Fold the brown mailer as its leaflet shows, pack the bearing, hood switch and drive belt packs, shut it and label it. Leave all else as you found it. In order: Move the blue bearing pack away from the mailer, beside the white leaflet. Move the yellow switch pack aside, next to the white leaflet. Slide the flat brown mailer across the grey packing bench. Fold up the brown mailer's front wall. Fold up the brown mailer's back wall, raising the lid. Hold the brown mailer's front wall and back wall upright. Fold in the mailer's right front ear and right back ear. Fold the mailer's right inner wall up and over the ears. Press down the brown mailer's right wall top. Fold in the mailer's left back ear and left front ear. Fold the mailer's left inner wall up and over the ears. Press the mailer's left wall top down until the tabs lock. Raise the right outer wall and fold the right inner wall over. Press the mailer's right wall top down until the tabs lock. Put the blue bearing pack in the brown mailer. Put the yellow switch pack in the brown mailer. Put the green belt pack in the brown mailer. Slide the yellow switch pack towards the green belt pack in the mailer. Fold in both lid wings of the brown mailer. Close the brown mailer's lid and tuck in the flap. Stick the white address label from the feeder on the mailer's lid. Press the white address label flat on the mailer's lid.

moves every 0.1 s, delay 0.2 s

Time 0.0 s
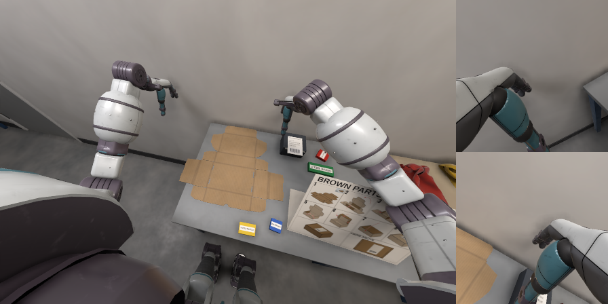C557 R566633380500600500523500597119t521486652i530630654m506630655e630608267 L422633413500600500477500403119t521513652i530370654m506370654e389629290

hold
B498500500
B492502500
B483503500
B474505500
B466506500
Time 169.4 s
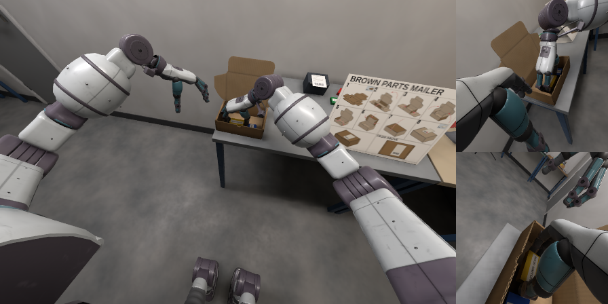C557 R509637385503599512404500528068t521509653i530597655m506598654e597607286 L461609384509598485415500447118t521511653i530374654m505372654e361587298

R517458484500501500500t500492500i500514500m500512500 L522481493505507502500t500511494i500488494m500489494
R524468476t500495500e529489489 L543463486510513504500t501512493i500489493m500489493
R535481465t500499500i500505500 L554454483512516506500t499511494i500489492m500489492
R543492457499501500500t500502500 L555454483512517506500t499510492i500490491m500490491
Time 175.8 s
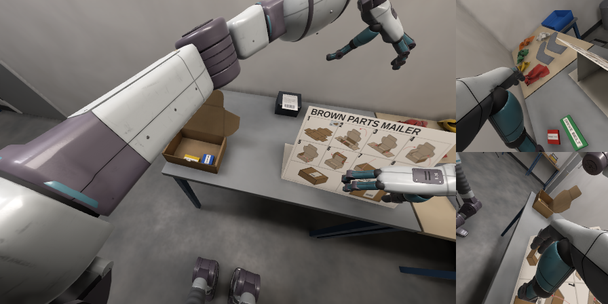C557 R603611286505599511407500536087t521504653i530611655m506611654e662511178 L613569385503599512403500526119t521544630i530340631m506339631e489542341

Le493475502
Le495475501
Le495475500
L500499500e497475499
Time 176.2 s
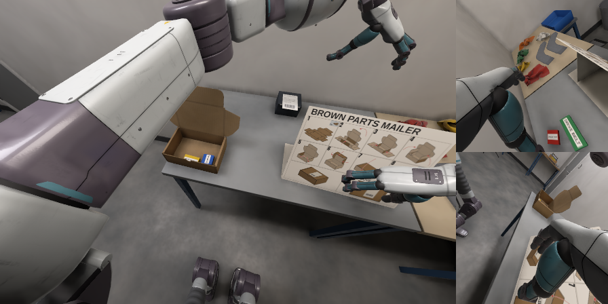C557 R603611286505599511407500536087t521504653i530611655m506611654e662511178 L613569385503599512403500526119t521544630i530340631m506339631e486531342

Le498477498
Le500482498
hold
hold
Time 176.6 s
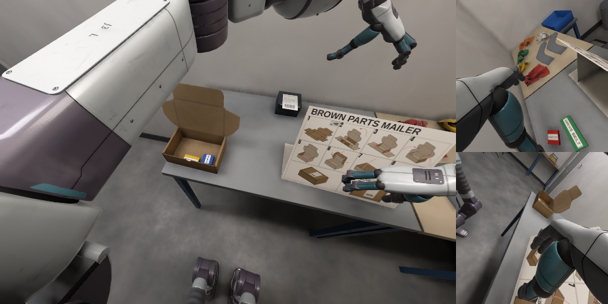C557 R603611286505599511407500536087t521504653i530611655m506611654e662511178 L613569385503599512403500525119t521544630i530340631m506339631e485520342

hold
hold
L500523500e499511502
L500547499e498524504
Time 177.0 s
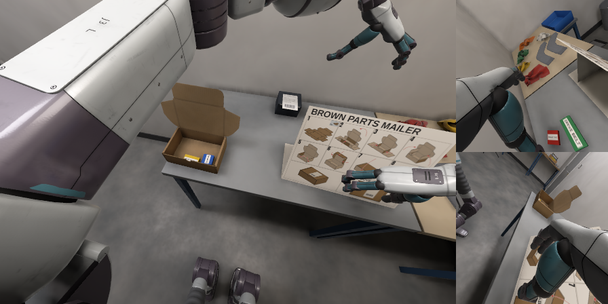C557 R603611286505599511407500536087t521504653i530611655m506611654e662511178 L613569385503599512403500525119t521544630i530340631m506339631e485518341

L500560500e497538504
L501556501e499540502
L501556500e502537500
L501556499e502532498
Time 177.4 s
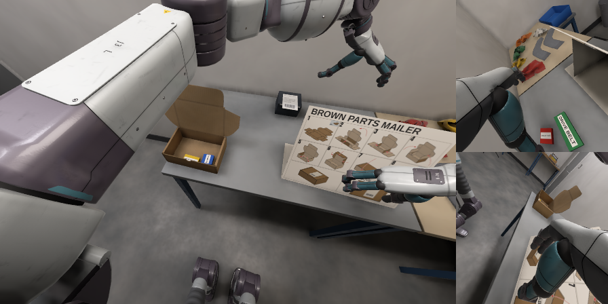C557 R603611286505599512407500536087t521504653i530611655m506611654e662511178 L613588385503599512403500525119t521544630i530340630m506339631e484528343

L501555499e504531497
L500552499e505529497
L500532500
L500511501
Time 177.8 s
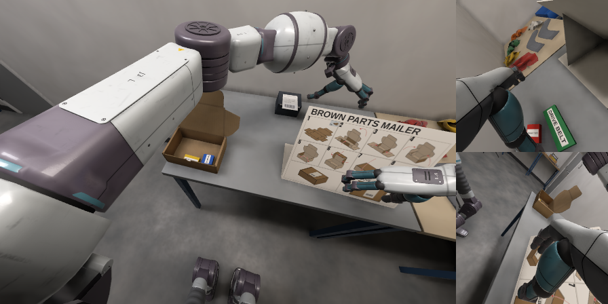C557 R603611286505599511407500536087t521504653i530611655m506611654e662511178 L613612384503599512403500526119t521544630i530340630m506339631e486543342

hold
hold
L500500499
hold
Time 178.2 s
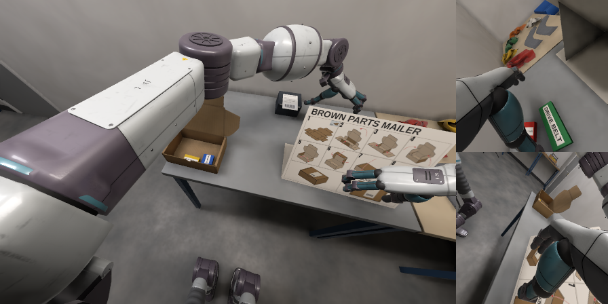C557 R603611286505599511407500536087t521504653i530611655m506611654e662511178 L613617384503599512403500526119t521544630i530340630m506339631e486547341

L500512501t500496503i500504504m500504504
L501533501t500493507i500508507m500507507
L502548500500501500500t500490509i500511509m500510509e512528491
L502549501t500489509i500511509m500511509e512527490
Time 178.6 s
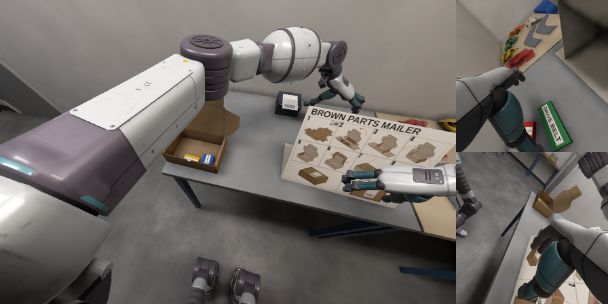C557 R603611286505599512407500536087t521504653i530611655m506611654e662511178 L613621385503599512403500526119t521542632i530342633m506341633e487548341

L501541501t500489508i500511509m500511509e510523491
L500532499t500492506i500511509m500511509
L500518500t500495503i500511508m500511508
L499508500t500497502i500511507m500511507
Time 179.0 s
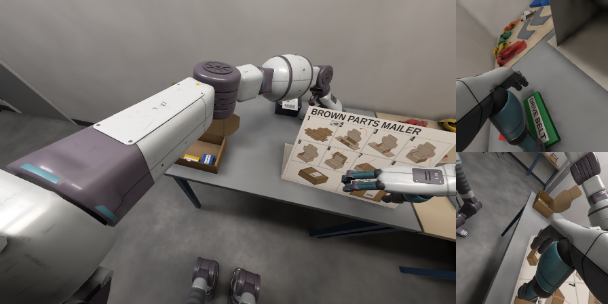C557 R603611286505599511407500536087t521504653i530611655m506611654e662511178 L614641385503599512404500527119t521529643i530356644m506355645e491560337

L500502500t500498501i500511506m500511505
Lt500496502i500511504m500511503
Lt500494503i500511502m500511501
Lt500491504i500498499m500506500
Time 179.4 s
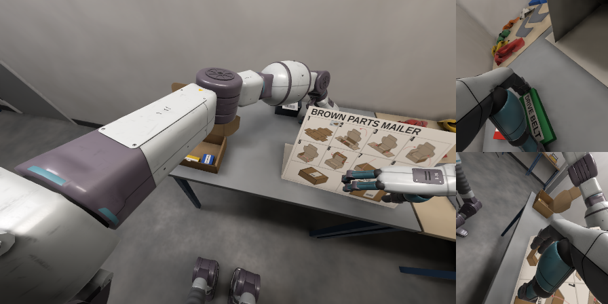C557 R603611286505599511407500536087t521504653i530611655m506611654e662511178 L614644385503599512404500527119t521523647i530370653m506369654e493563335

Lt500490504m500505500
Lt500497500i500504501m500501500
Lt500494501i500512503m500504501
Lt500490502i500514503m500506501
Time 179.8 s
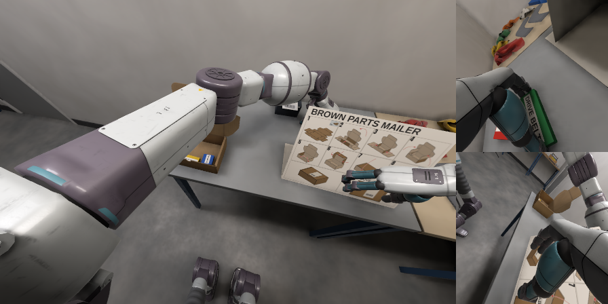C557 R603611286505599511407500536087t521504653i530611655m506611654e662511178 L614644385503599512404500526119t521517650i530371653m506375654e493563336

Lt500488503i500509502m500506501
Lt500488503m500506500
Li500509501
L500490500
L500472500
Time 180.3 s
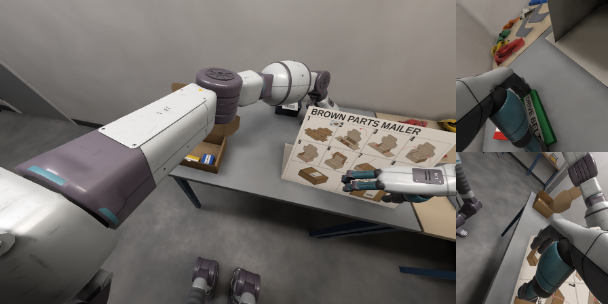C557 R603611286505599511407500536087t521504653i530611655m506611654e662511178 L614644385503599512404500527118t521516650i530377655m506377655e493563336

L500456501e491473511
L500447501e491467510
L496446500e488468511
L490447500e481469512
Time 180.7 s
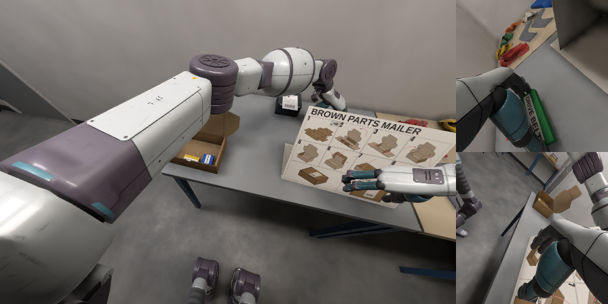C557 R603611286505599511407500536087t521504653i530611655m506611654e662511178 L614631385503599512404500526118t522515651i530377654m506376654e490557338

L476453500e467471515
L459457501e450472517
L446463502t498492502m500507501e439476516
L441465502e438478513
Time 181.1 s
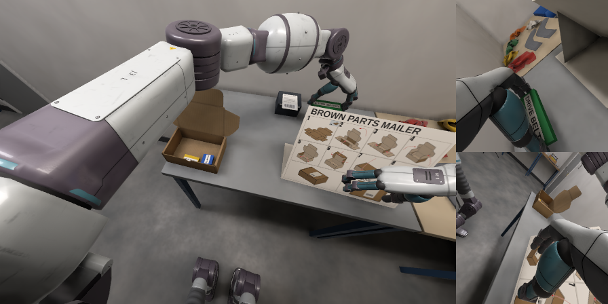C557 R603611286504599512407500536087t521504653i530611655m506611654e661511178 L606609385503599513404500526118t522515651i530377654m506376654e480543344

L440469499e438480509
L440472494e435481504
L440477486e435484500
L439482480e434487496
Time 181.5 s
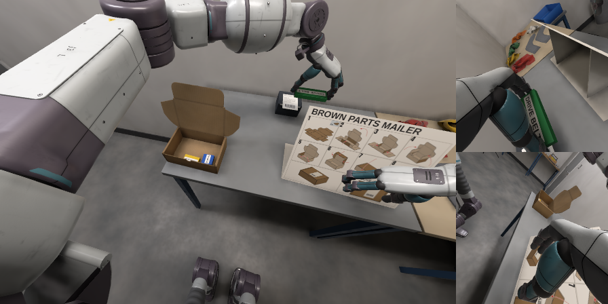C557 R603611286505599512407500536087t521504653i530611655m506611654e662511178 L582594384504599513404500526118t521516650i530378654m506377655e454532349

L438486476t499493501i500507502m500505500e433490492
L437487475t499494501i500506502e434489488
L441489471t499495500e438491485
L449492463t499494501i499508502e444492483
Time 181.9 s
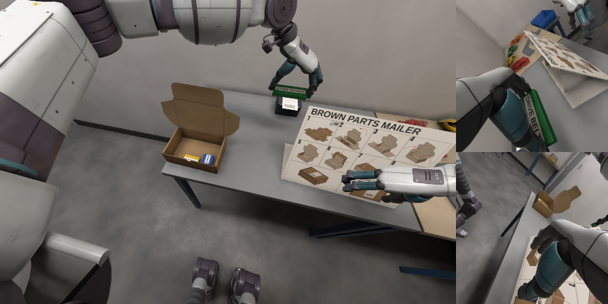C557 R603611286504599512407500536087t521504653i530611655m506611654e662511178 L556587375504599513403500526118t521515651i530377655m506377655e425526348

L456497454t499492502i499510502m500507501e450493482
L462499447t500491502e454492481
L464502444t500490502i500508501m501505500e459497481
L463503448e459497479
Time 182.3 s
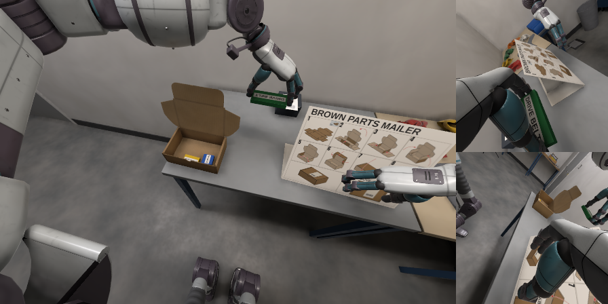C557 R603611286505599512407500536087t521504653i530611655m506611654e662511178 L534584358504599513403501526119t521517650i530378655m506378655e400522340

L457509462
L449516483i500510502m500507501
L442522499e451517467
L438524508499499500500e449516461
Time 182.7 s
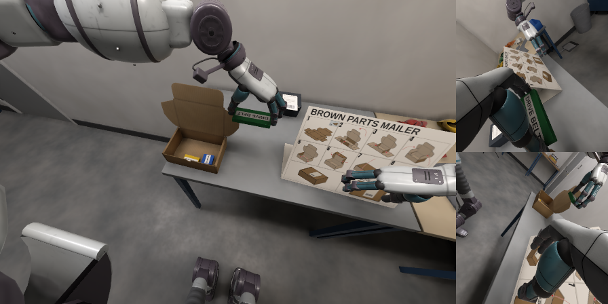C557 R603611286504599512407500536087t521504653i530611655m506611654e662511178 L517586340504599513404500526118t522515651i530377654m506376654e381522331

L437525511e452516458
L437525511e458515458
L442528512
L450534513500499502500
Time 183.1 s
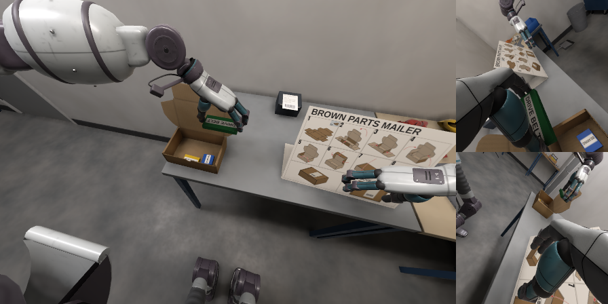C557 R603611286505599512407500536087t521504653i530611655m506611654e662511178 L491596342505599512403501525118t522515651i530377655m506376655e360529314

L459538515
L466546516e491511487
L477538513
L490518507
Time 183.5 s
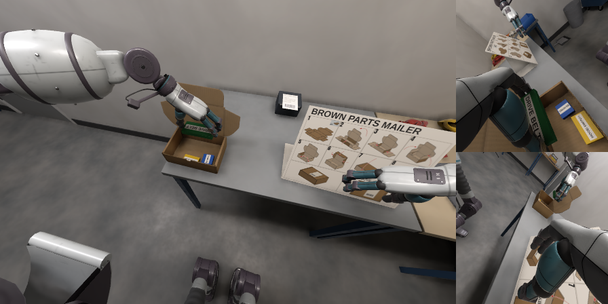C557 R603611286505599512407500536087t521504653i530611655m506611654e662510178 L470611348504599512403501525118t522515651i530377655m506376655e347535300

hold
L501499499
L501500499
hold
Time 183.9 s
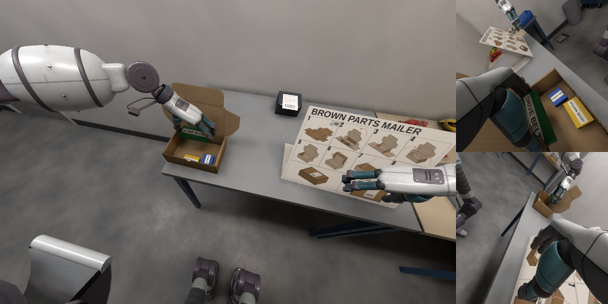C557 R603611286505599511407500536087t521504653i530611655m506611654e662511178 L466619350503599512403500525118t522515651i530377655m506376655e346537298

L500503501
L501517502
L502533503
L502539504
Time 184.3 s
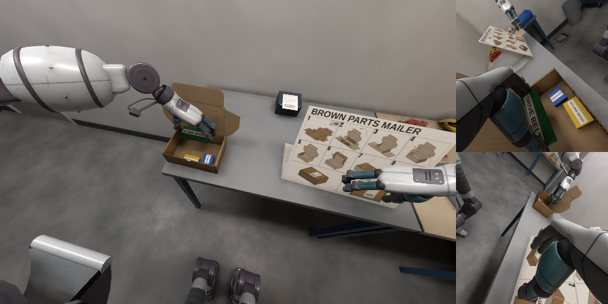C557 R603611286505599511407500536087t521504653i530611655m506611654e662511178 L466620350503599512403500525118t522515651i530377655m506376655e346538299

L502536503e507508509
L501529502
L501522501
L500518501
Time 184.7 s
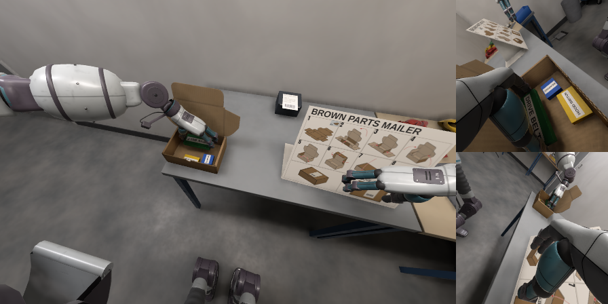C557 R603611286505599511407500536087t521504653i530611655m506611654e662511178 L467636352503599512403500525118t522515651i530377655m506376655e349542302

L500515500
L500508500
L500503500
hold
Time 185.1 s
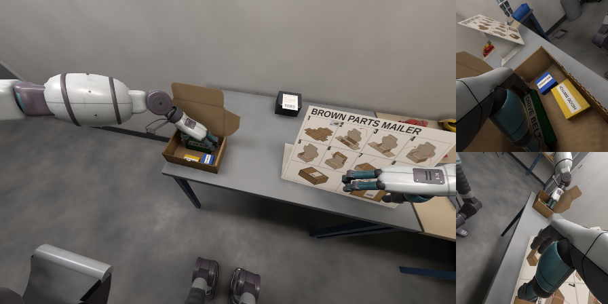C557 R603611286505599511407500536087t521504653i530611655m506611654e662511178 L467643352503599512403500525118t522515651i530377655m506376655e351545304

hold
Lt499495501i499508502m500506501
Lt500498500i500503500m500502500
Lt500501500i500499500m500499500
hold
Lt500500499m500499500
Lt500500499i500500501m500499500
Lt500502498m500497500
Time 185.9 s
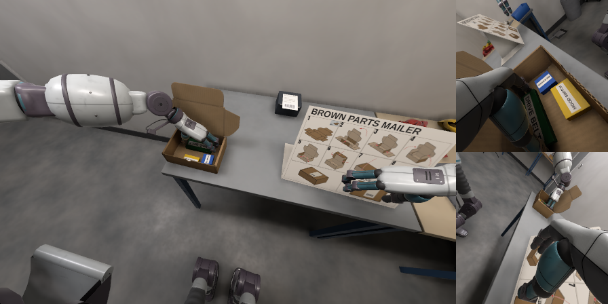C557 R603611286505599511407500536087t521504653i530611655m506611654e662511178 L467643352503599512403500525119t522517650i530374654m506375655e351545304

Lt500507496i500493497m500490497
Lt503511494i500490495m500486494
Lt500508496i500486493
Lt499503498i500491495
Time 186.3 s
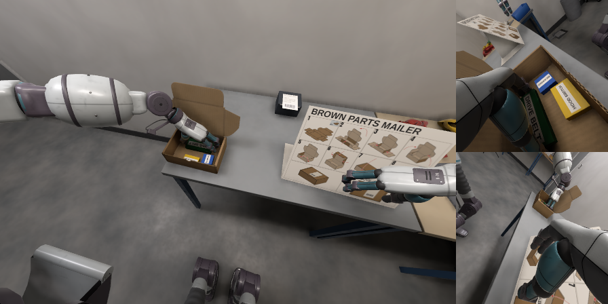C557 R603611286505599511407500536087t521504653i530611655m506611654e662511178 L467643352503599512403500525119t522522647i530370653m506368653e351545304

Lt499499501i500496498
Lt503498501
Lt501498501i500501500
Lt500498501
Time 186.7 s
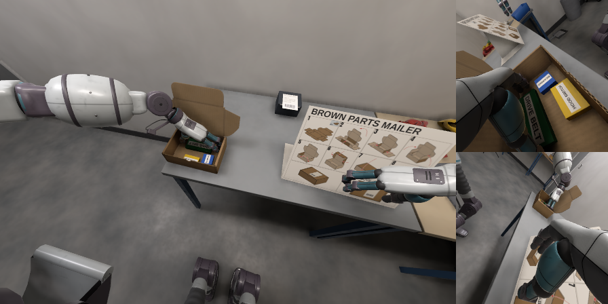C557 R603611286505599511407500536087t521504653i530611655m506611654e662511178 L467643352503599512403500525119t522527645i530359647m506359649e351545304

Lt498498501
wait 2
L499482498
L498464495e491486490
L495454491e487482485
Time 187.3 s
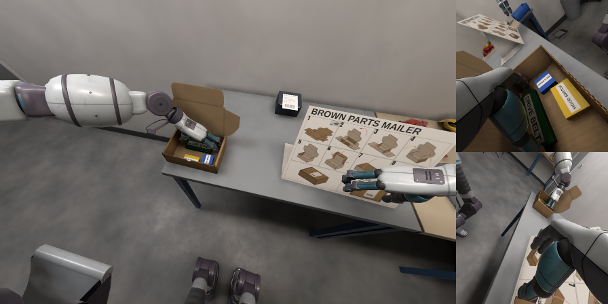C557 R603611286505599511407500536087t521504653i530611655m506611654e662511178 L467643352503599512403500525119t522524646i530360647m506359649e351545304

L493453487e485485481
L491452485e485487479
L490453485
L493472490
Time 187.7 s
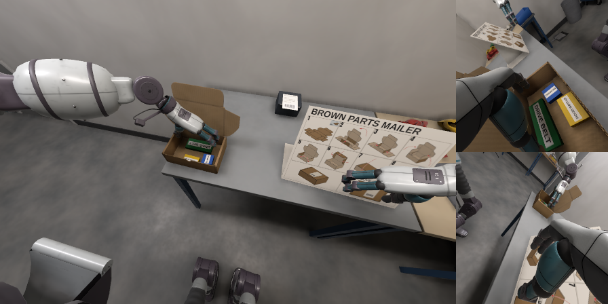C557 R603611286505599511407500536087t521504653i530611655m506611654e662511178 L465626349503599513403500525119t522524646i530360647m506359649e346539298

L497490497
hold
hold
hold
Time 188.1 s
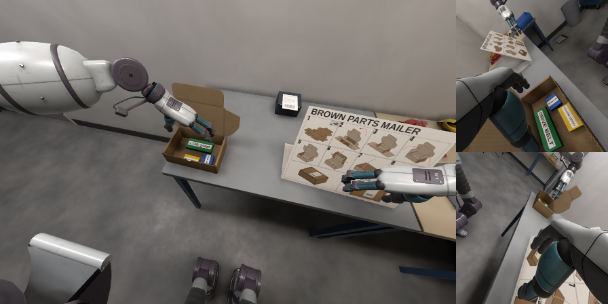C557 R603611286505599512407500536087t521504653i530611655m506611654e662511178 L462613344503599513403500525119t522524646i530360647m506359649e342536292

hold
B498503500
B495508500
B491514500
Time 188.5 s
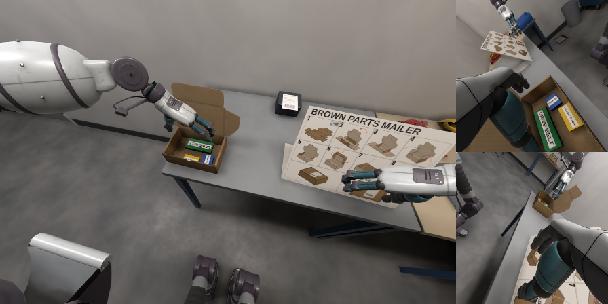C557 R603611286505599511407500536087t521504653i530611655m506611654e662511178 L462613344503599512403500525119t522524646i530360647m506359649e342536292

B487519500
B484524500
B482528500
B480532499
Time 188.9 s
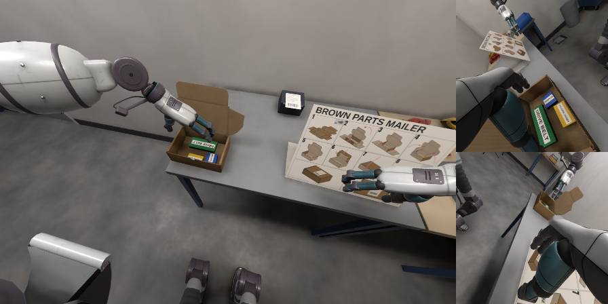C557 R603611286504599511407500536087t521504653i530611655m506611654e661511178 L462613344503599512403500525119t522524646i530360647m506359649e341536292

B478534499
B476535500
B476536500
B476536500
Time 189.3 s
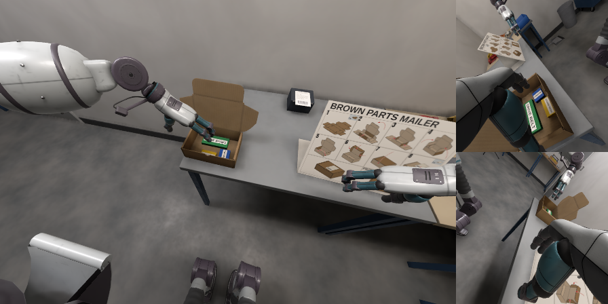C557 R603611286505599511407500536087t521504653i530611655m506611654e662511178 L462613344503599512403500525119t522524646i530360647m506359649e341536292

B477535500
B479533500
B481530499
B483526499
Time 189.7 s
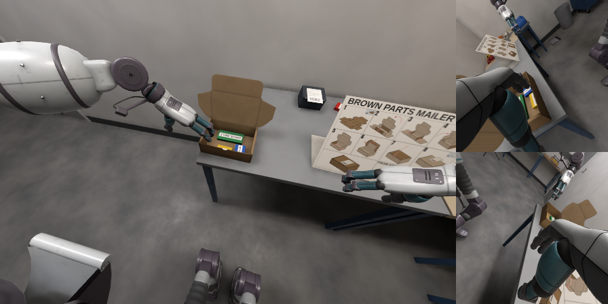C557 R603611286505599512407500536087t521504653i530611655m506611654e662511178 L462613344503599512403500525119t522524646i530360647m506359649e342536292

B486522500
B489517500
B492511500
B496506500
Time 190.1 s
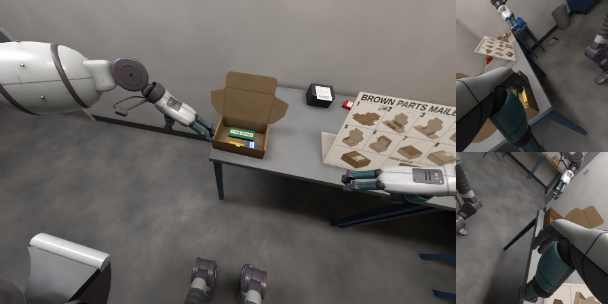C557 R603611286505599512407500536087t521504653i530611655m506611654e662511178 L462613345503599512403500525119t522524646i530360647m506359649e342536292

hold
hold
hold
hold
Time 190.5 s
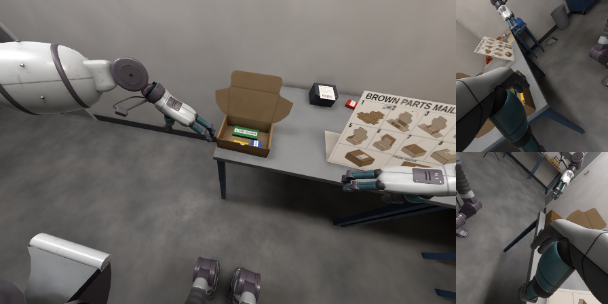C557 R603611286505599512407500536087t521504653i530611655m506611654e662511178 L462613345503599512403500525119t522524646i530360647m506359649e342536292

hold
R488501509499500500500 L498499506497492499500t500499501i500501501m500503502
R476502518498500501500 L496499513494485498500t500495503i500505503m500507504
R471504522497500501500 L496499517493482498500t500492505i500508505m500510505
